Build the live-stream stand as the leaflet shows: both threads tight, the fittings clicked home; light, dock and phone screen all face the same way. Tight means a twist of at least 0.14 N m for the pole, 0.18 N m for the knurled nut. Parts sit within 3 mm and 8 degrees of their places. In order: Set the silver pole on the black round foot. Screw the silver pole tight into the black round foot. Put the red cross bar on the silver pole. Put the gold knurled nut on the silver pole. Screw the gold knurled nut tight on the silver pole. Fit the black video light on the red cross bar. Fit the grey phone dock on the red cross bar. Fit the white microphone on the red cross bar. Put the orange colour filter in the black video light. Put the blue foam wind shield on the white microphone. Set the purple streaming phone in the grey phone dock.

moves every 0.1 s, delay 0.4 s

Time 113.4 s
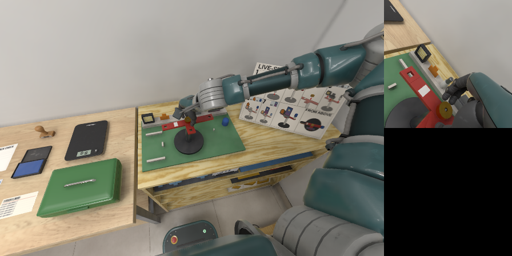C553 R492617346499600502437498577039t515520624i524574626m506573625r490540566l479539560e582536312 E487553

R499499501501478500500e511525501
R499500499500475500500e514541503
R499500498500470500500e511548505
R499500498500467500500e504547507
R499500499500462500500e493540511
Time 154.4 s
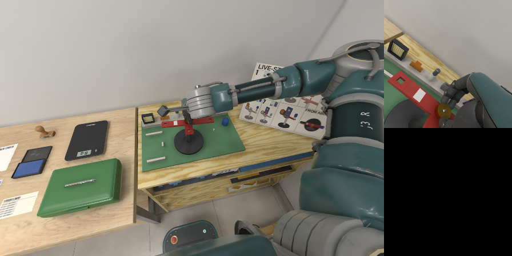C553 R492618346500600504476496597019t512530623i524564624m506563625r490543556l478542551e578546317 E487553

Ri500501500
Rt502499500i500502500m500502500
Rt502499500i500503500m500503500
Rt503495500i500506500m500506500r500499501l500499501
Rt505493500i500507500m500507500r500497503
Rt505494500r500498506l501498505
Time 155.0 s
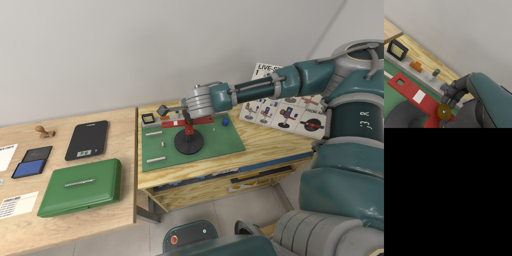C553 R492618346499600504477496597023t509526624i524565625m506564625r490543556l478542551e578546317 E487553

Rt503498501i500502501r500499504l501499503
Rt501501501r500500503l501499506
Rm501501500r500500502
Rr500500502
Rr500500502l500500502
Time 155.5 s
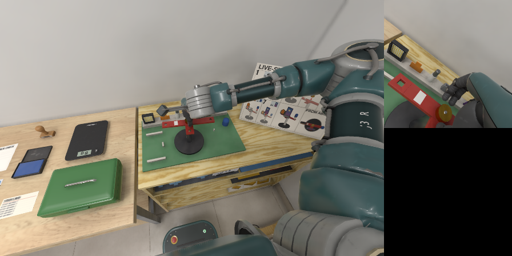C553 R492618346499600504477496597038t514519624i524573625m506572625r490540559l478540553e579546317 E487553

Rr500500502
Rr500500502
R499500499500500500500t499501499
R499500499500497500500t499502499
R499499498500482500500e515498490
R500497498500466499500t500500501
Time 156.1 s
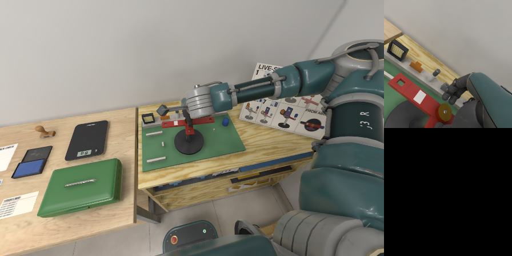C553 R492618346499600504477496597038t515520625i524573626m507573625r490540565l479539560e579546317 E487553

R501497498500457499500t500499501
R501499498499456500500e518489484
R499499500500461501500
R498499501500468501500
R499501500500473501500
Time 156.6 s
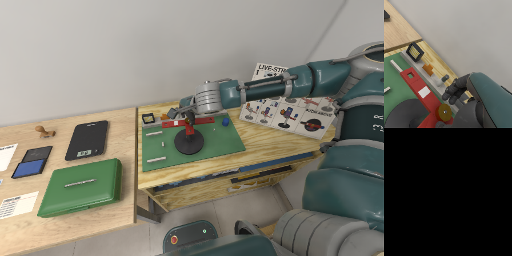C553 R493618346499600503447497584037t515521624i524573626m507573625r490540565l479539560e584545314 E487553

R499500499501482501500
hold
R499500498
hold
Rt500504500i500497500m500498501
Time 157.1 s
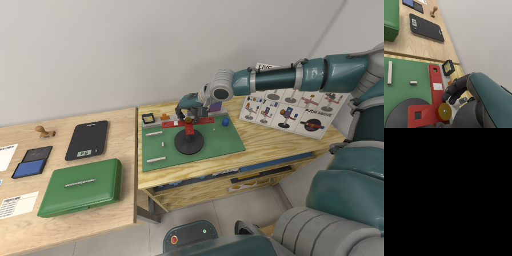C553 R493618346497600501408497538038t515520625i524573626m507573625r490540565l479539560e588542309 E487553

Rt500510500i500492500m500493501
Rt500507500i500489500m500488500
Rt500506500i500494500m500494500
Rt500502499i500499499m500497499
Rt501515496i499494498m499495498r500500499l500500499
Rt503528490i498487496m499489495r500500497l500500497
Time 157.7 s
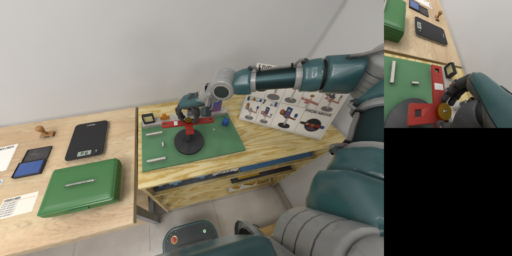C553 R492618346497600501407496536028t515525625i524568626m507569626r490540565l479539560e589542309 E487553

Rt505538483i497482493m499484492l501500497
Rt505536484i497482493r500500497
Ri497481493m499484493r500500497l501501498
Rt505533487i497482494m499485494l500500498
Rt504525491i498486496m500489496r500500497l500500498
Rt504524492i498487496m500490496l500500498
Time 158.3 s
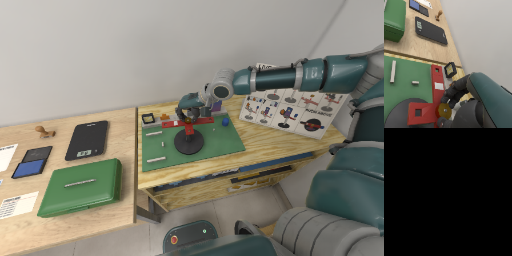C553 R492618346497600501407496536020t514529624i524564625m506564625r490540563l479539557e588542309 E487553

Rt504522492i498488496m500491496r500501497l500501498
Rt504524492m500490496l500501498
Rt503520494i498489497m500492497r499501498l500501498
R498500498500507499500t503521493r499501499e503503499
R498500498500514499500t504522493l500501499
R499500498500518500500t505524492i498488496m500491496r500502499l500501499e503506499
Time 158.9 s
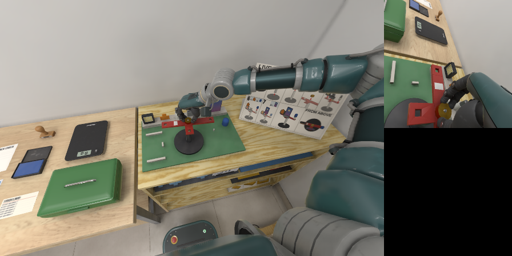C553 R492618346497600501407496536020t514529624i524564625m506564625r491541558l479540553e588542309 E487553

R499500498500519500500t507527491i497487496m499488495
R499500499500520500500t509530489i497486495m499486494
R498500499500519500500t510531488i497485494m499485493
R499499499501513500500t512531488i497486495
Rt514531488i497487495
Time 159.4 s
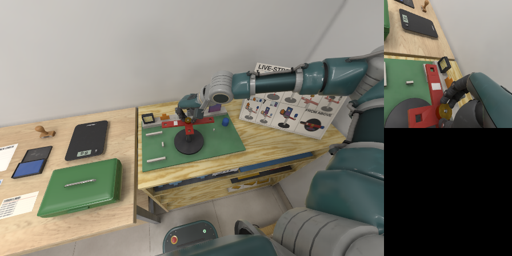C553 R492618346497600502415497553020t511529624i524563625m507565625r490542556l478542551e589543309 E487553

hold
hold
Rt504518495i499493498m499491497
Rt499502500i500499500m500499500
Rt499499500i500501500m500501500
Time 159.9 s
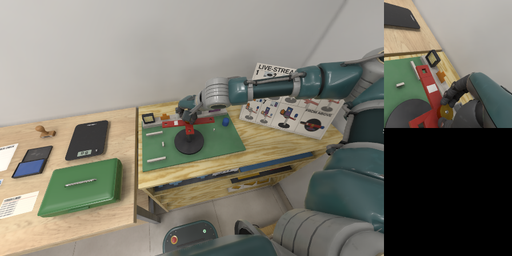C553 R492618346498600503429497570019t514529624i523561625m507565625r490543556l478542551e589546311 E487553

Rt499499500i500502500m500501500
R500500500t500499499m500502499
Rt500498500i500502500m500502500
Rt500493500i499508500m500507500r500499502l500499501
Rt501493500i499510500m500505500r500498506l501498505
Rr500499505l500499504
Rt502496500i500502500r500499503l501498504
Rt501500500r500500502l501498503
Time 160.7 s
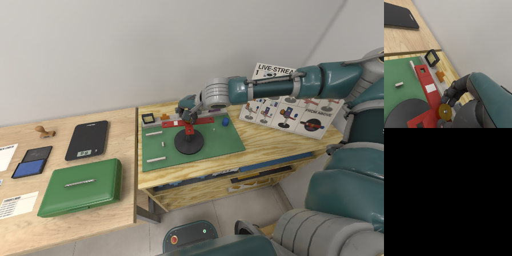C553 R492618346498600503429497570026t513525624i524565625m507568625r490543556l478542551e588546310 E487553

Rt500501500r500500502l501499503
Rt500502500r500500502
Rt500502500r500500502
Rr500500502l500500501
Rt500505500i500496500m500495500r500499502l500500501
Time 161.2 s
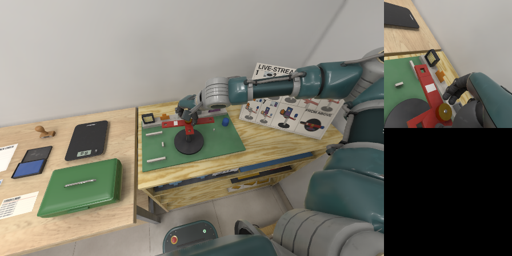C553 R492618346498600503429497570040t515518624i523573625m507573625r490541562l479539556e588546310 E487553

Rt500511500i500490500m500489500r500499502l500500501
Rt501512500i500489500m500488500
Rt501510500i500493500m500495500
Rt501501500i501500500
Rt502516495i499494498m499491496r500500499l500500499
Rt504532487i498485495m498483492r500500497l501500497
Rt506544477i497479491m498477487
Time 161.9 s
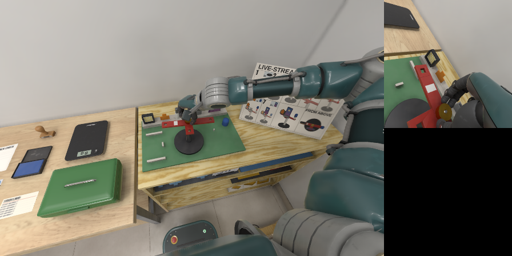C553 R492618346498600503429497570024t515526625i523565625m507565626r490540566l479539559e588546310 E487553

Rt506542478m499477488r500500497l501501497
R500499500t506542478i496479491m502477489r500500497l501500497
Rt505541479i495478491m504480491r500500497l500500498
Rt503540479i494477490r500500497l500500498
Rt502539481i494478491m501481491r500500497l500500498
Rt500536483i494480492m500483491l500501498
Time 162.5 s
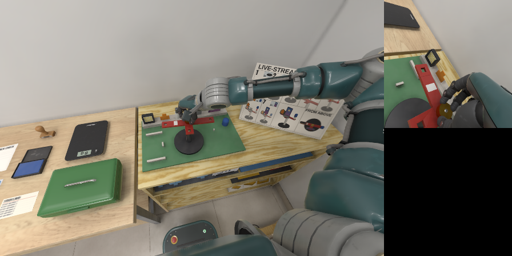C553 R492618346498600503429497570016t515531624i525563625m501561624r490540563l479539556e588546310 E487553

Rt499533485i495482493m501484492r499501498
R498500499499503501500t500530487m502485493l500501499
R498500499499511501500t499529488i495482494m501486494l500501499
R497500498500517500500i495483494r500501499
R497500499500519500500l500501499e491500507
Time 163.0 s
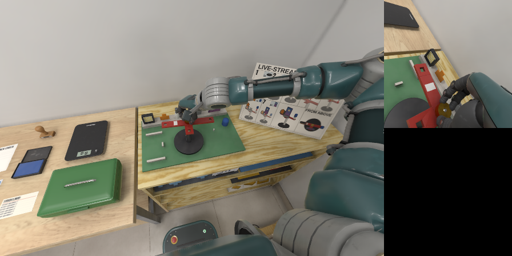C553 R492618346498600503429497570018t516530624i526564625m503562625r491540558l479539553e588546310 E487553

R498499500500515500500r500501499
R499499500500508500500t505529489i496486494r500501499
hold
Rt508528489i496487495r500502499
hold
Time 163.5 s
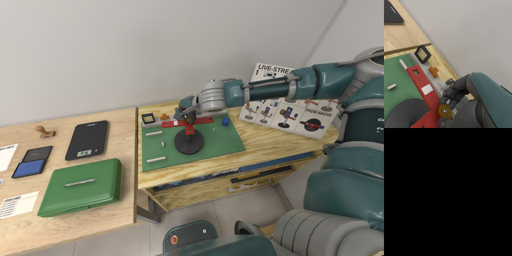C553 R492618346499600503445497583018t512529624i526562625m505563626r490541557l478541551e586546313 E487553

Rt505516496i497493498m500491497r500501500
Rt500502500i500499500m500499500r500499500
Rt500499500i500501500m500501500
Rt500499500i500501500m500502500r500499500
Rt500499499i500502499m500502499
Rt500499500m500503500
Rt501494500i500508500m500507500r500498502l500499501
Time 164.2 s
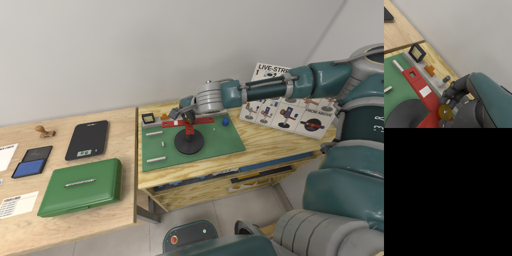C553 R492618346499600503450497587021t510527624i526562625m505564626r490543556l478542551e585546313 E487553

Rt503493500i498510501m501507500r500498506l501498505
Rt504496500i498507501r500499505l500499504
Rl500499503
Ri499500500r500500502l500500502
Rr500500502
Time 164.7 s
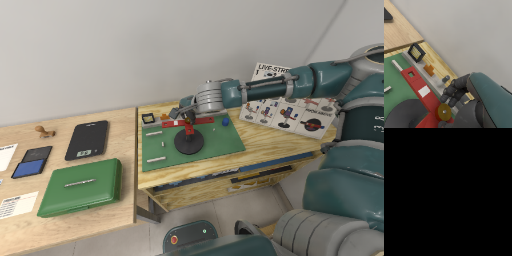C553 R492618346499600503451497587032t511522624i526569625m505570626r490541557l478541552e585546313 E487553

Rr500500502l500500502
Rr500500502
Rr500500502l500500502
Rr500500502
Rl501500501
R499496498l501499501
R499487498
R493481502500501500500
R481483509500502500500
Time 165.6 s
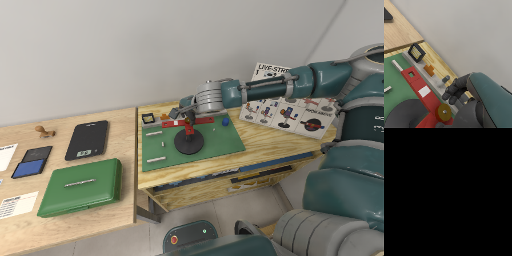C553 R492618346499600503451497587038t514520624i524573625m506573625r490540565l478540558e585546313 E487553

R468490515499504500500
R459499520499505499500e457494523
R455506522500506499500e451498523
R455510522500507500500e451503520
R457512521500507500500
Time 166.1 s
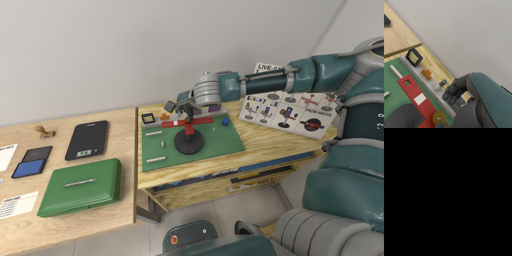C553 R489612348499600503452497588038t514520624i524573625m506573625r490540566l479539559e581543315 E487553

R458514521500507500500
R457516521500506500500
R457518521500506500500
R459521521500507500500e450517504
R461524520500507500500e451518500
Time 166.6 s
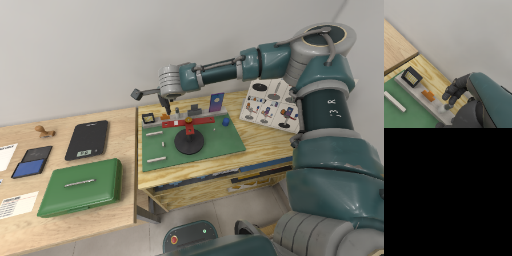C553 R467615359500600501462499593038t514520624i524573625m506573625r490540566l479539559e557543325 E487553

R467525517501506500500
R477524511
R488518506501502501500
R496510502
hold
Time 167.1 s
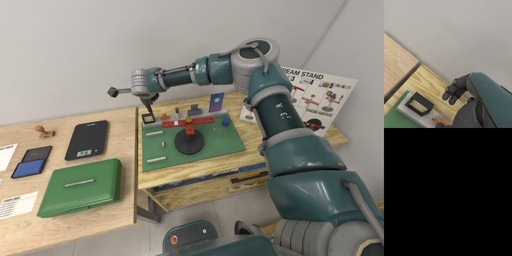C553 R445626371501600499474501596038t514520624i524573625m506573625r490540566l479539559e530551328 E487553

hold
hold
R500512499t501502500i500499500m500499500
R500523499t501507499i500496499m500496499r500500499l500501499
R500525499t501502500i500499500m500498500r499500500l500501500
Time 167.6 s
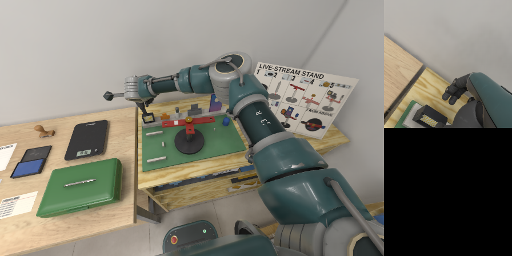C553 R439633374500600499477501597038t514520624i524573625m506573625r490540566l479539559e521557328 E487553

R499519499t500499500m500501500r500500501
R499511499r500500501l500500501
hold
hold
hold
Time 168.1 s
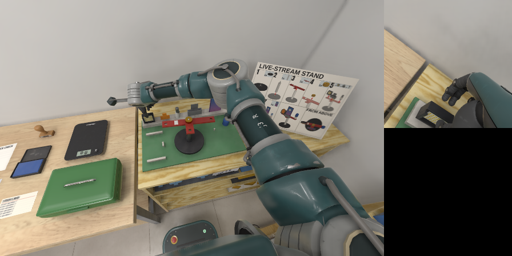C553 R439640374500600499477501597031t515524624i524571625m506570625r490540565l479539559e520562327 E487553

hold
Rt500502500i500497500m500497500
Rt500504500i500495500m500495500
Rt500504500i500495500m500495500
Rt500504500i500495500m500495500
Rt500503500i500495500m500495500
Rt500503500i500495500m500495500
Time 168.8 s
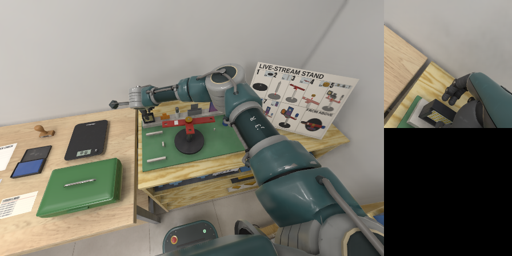C553 R439643375500600499477501597033t515522624i524570625m506571625r490540566l479539560e520564327 E487553

Rt500503500i500495500m500495500
Rt500503500i500495500m500495500
Rt500504500i500495500m500495500
Rt500504500m500496500
Rt500503499m500498499
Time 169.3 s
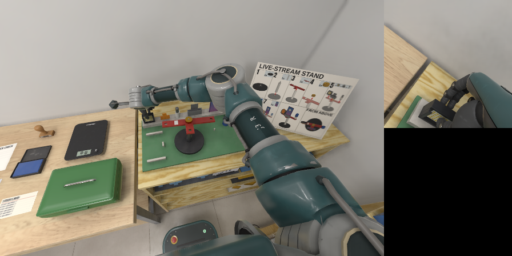C553 R439643375500600500477500597020t515528624i524562625m506563625r490540566l479539560e520564327 E487553

Rt501511497i499495498m500496497r500500498l500500498
Rt502518494i498491496m499492496r500500497
Rt502519494i498491496m499492496r500500497l501500497
R500498498t502519494i498490496m499491496r500500497
R500490498r500500497l501501498e500492500
R501480498r500500497l501500498e502486501
R505470494r500500497l500500498e508480503
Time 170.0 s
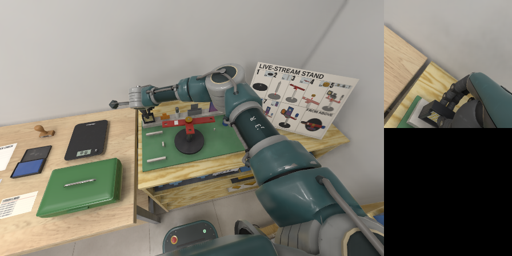C553 R439643375500600499477501597013t515531624i524558625m506558625r490540564l478539558e520564327 E487553

R510466488
R516462484500502500500r500501497l500500498
R520462480
R523462478499502500500t501519494l500501498
R525464477499503500500e528474498
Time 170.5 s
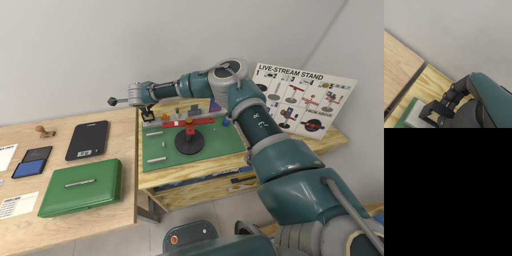C553 R440637374500600500477500597012t515531624i524558625m506558625r490540560l479540555e522559328 E487553

R526465476r499501499l500501499e527474496
R527467474500502499500
R528470473500502499500
R528475473500502499500r500501499l500501499
R525483476499502500500
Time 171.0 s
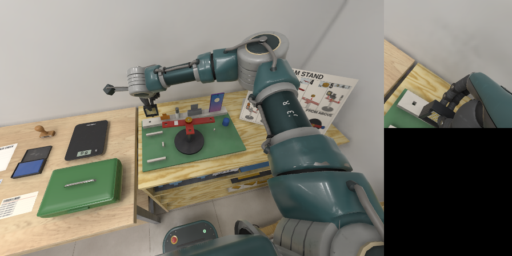C553 R451617364499600500481500598012t515531624i524558625m506558625r491541557l479541552e536546328 E487553

R520491480
R511496488e510494496
R503499495500500499500e502497499
Re499499500
R498500499
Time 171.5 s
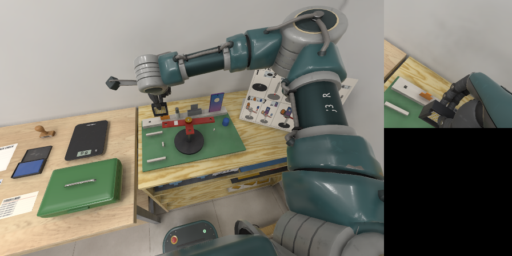C553 R465603352499600500484500599012t515531624i524558625m506558625r490542556l478542551e552536325 E487553

hold
hold
hold
R501501489499501500500
R502503481498501500500
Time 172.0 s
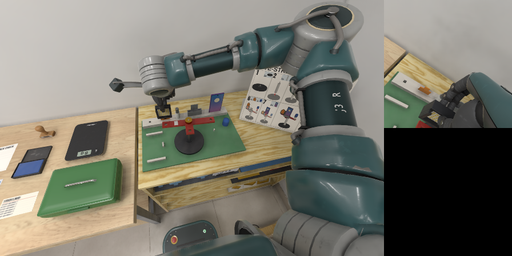C553 R468603349500600500484500599012t515531624i524558625m506558625r490542556l478542551e554535324 E487553

R501506485498500500500
R499509494
R499510498
R499508499
R499504498
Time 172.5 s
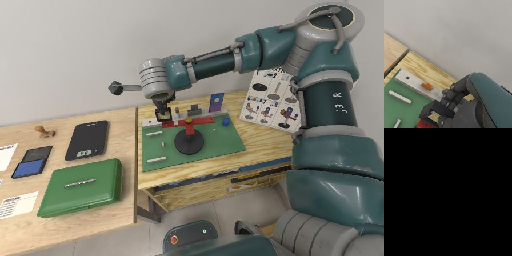C553 R469603344500600498485502599012t515531624i524558625m506558625r490542556l478542551e555535324 E487553

R499501498
hold
hold
R499503499t503529488i497485494m500487494
R499507499t505538481i496480491m499482491
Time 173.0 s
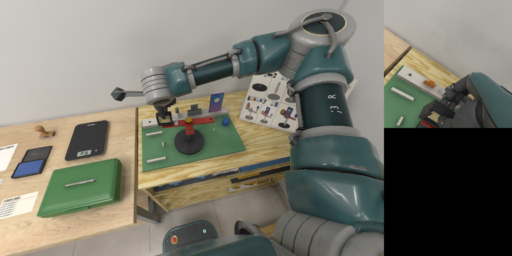C553 R469607344500600497485503599012t515531624i524558625m506558625r490542556l478542551e554537325 E487553

R499509499r500501500
R499508499t505539480i497479490
R500511499i498479491m495482491
R500513499t505538481i498480491
R501513499t506536482
hold
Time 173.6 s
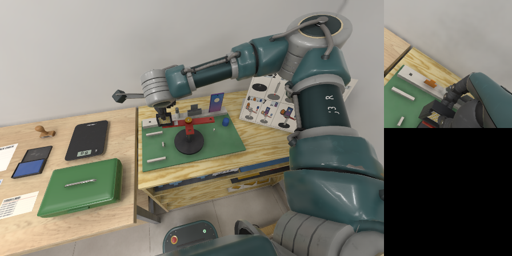C553 R469609344500600498485502599010t515532624i522557625m510557625r490542556l478542551e554539325 E487553

hold
Rt505535483i496481492m499483491
R501511498t505535484i497482492
R501508498
R502504498t507538482i499480491m505483491e499496499
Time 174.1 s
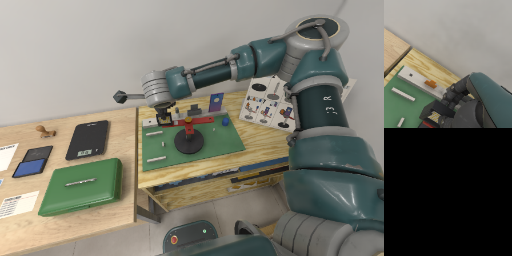C553 R468610345499600498485501599010t515532624i523557625m506557625r490543556l478542551e553540327 E487553

R501499498t506539481i493481491e499495499
R501496497t506538482
R502496498t507538481i500479490m505482490
Ri495481491
Rt504537482
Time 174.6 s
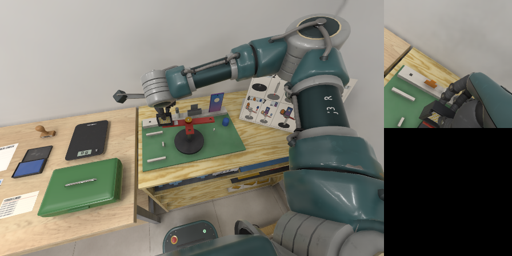C553 R468609345499600497485502599011t514531624i524557625m500557624r490543556l478542551e553539326 E487553

Rt504536483
Rt502528489i498485494m501486493
Rt500510497i499495498m500495498
Rt500499500i499500500m499500500
Rt500499500i499501500m499501500
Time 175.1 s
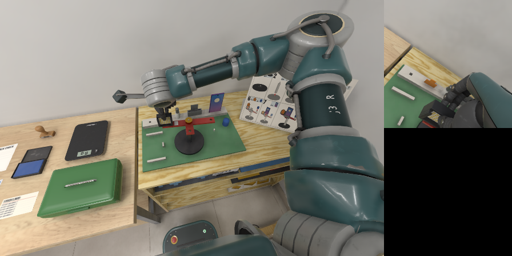C553 R469609344500600497485503599011t515532624i523557625m504558625r490543556l478542551e554538325 E487553

Rt500499500i499501500m500501500
Rt500498499i500502499m500502499
Rt500495499i500507499m500506499r500499501l500499501
Rt500492500i501511499m501510499r500499502
Rt500495501i501509500m502508500r500498506l501498505
Rt500498501r500499504l501499503
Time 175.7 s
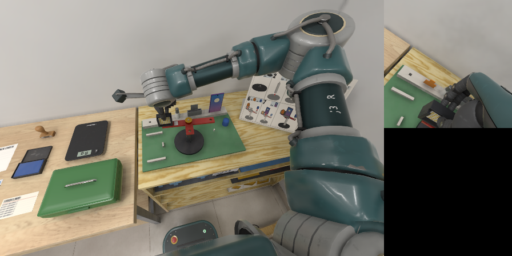C553 R469608344500600497485502599016t515529624i521560626m503560626r490543556l478542551e554538325 E487553

Ri501501501l501499506
Rm501501500r500498503
Rt500501500r500498503l500499504
Rr500499503
hold
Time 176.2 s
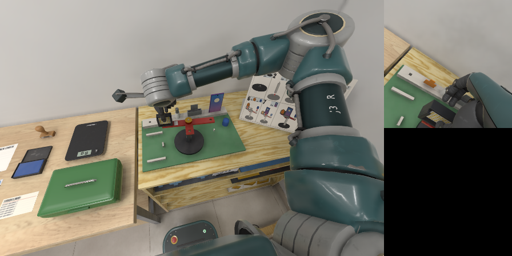C553 R469608344500600497485503599033t515522624i523571625m505570625r490541561l478540555e554538325 E487553

R499498498t500502500i500497500m500498500r500501502
R499491498t500504499i500497499
R500482500t501516496i499491498m500492498r500501499l501501498
R503476506t500501500i500498500m500499500r500500501l501500500
R508477513t501510498i500494499m500495498r500500499l500500499
R516492524500499499500t500493502i501503501m500502501r500500501l500500501
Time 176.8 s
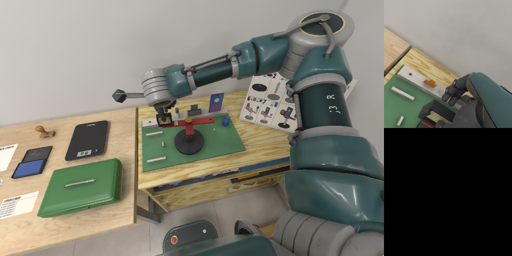C553 R469608344500600497485503599031t515524624i523570626m506570625r490540565l478539560e554538325 E487553

R523508533501498500500e521510496
R525520537501498500500t499493502e523513496
R524524536501498500500i500502500
R522527534501498500500
R522528533501498500500
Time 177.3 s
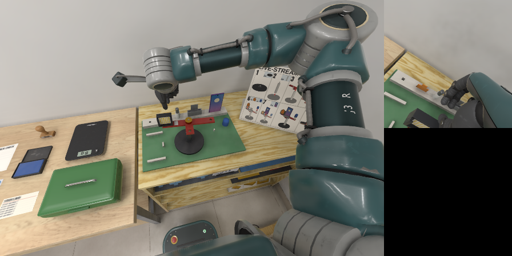C553 R473600350500600497485503599015t516533623i523563625m506565624r490540565l479539559e559535323 E487553

R523529533501498500500
R523529532501498500500
R522528532501498500500e505516500
R520527531501498500500e502515501
R517522526e499513502
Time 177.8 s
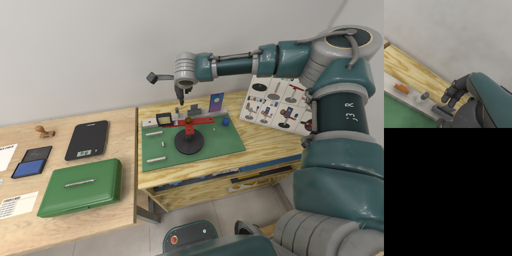C553 R486612370500600498481502598026t515526625i524567625m506567625r490540566l479539560e568543322 E487553

R513517519501499500500e501510500
R507509510
hold
hold
hold
